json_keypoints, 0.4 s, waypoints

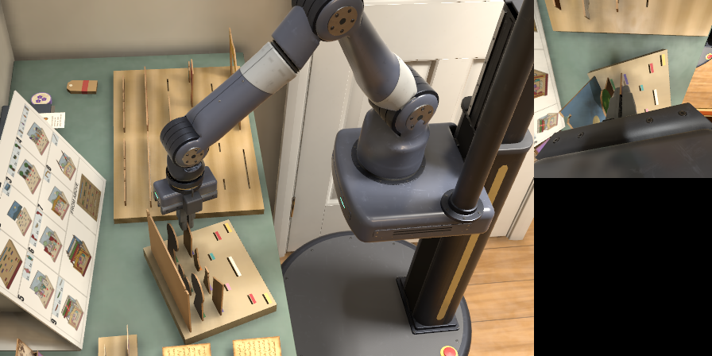R 516 162 108, 1 0 -100, -95 -31 -1, 2. Base. Camera 561 1105 1283, -14 -66 -74, -99 14 6
{"arm": {"points": [515.3, 162.7, 227.7, 526.9, 165.6, 107.8, 505.6, 158.6, 107.6]}, "base": [0.0, 0.0, 0.000]}

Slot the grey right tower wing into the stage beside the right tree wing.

{"arm": {"points": [515.9, 161.7, 229.8, 534.0, 167.8, 109.9, 498.5, 156.1, 109.7]}, "base": [-0.2, 0.2, 0.000]}
